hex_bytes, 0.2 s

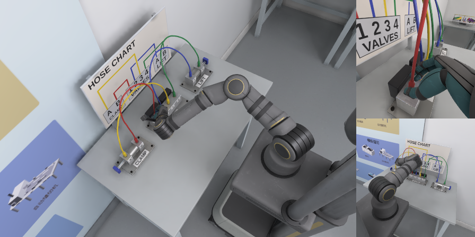R -174 1055 644, -54 78 31, 49 0 87, 24, tips 13 21 105, 20 57 105, 6 58 106. Base. Camera 1152, -6 86 50, 100 7 0

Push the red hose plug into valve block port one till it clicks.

8187FA7F08076FB82DB34800800800800800800800800800800800800
